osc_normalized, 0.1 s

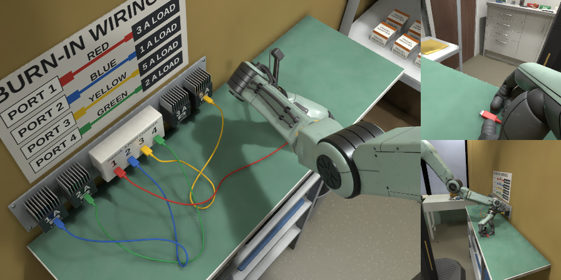R 41 -519 -2, -37 -30 -88, -69 72 5, 9, tips 24 37 128, 23 77 131, 8 52 90, -14 48 80. Base. Camera 443 101 928, -12 -55 -82, -98 21 0

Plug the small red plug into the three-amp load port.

[0.000, 0.000, 0.000, 0.000, 0.000, 0.000, 0.94, 0.000, 0.000, 0.000, 0.000, 0.000, 0.000, 0.000, 0.000, 0.000, 0.000, 0.000, 0.000, 0.000, 0.000, 0.000]
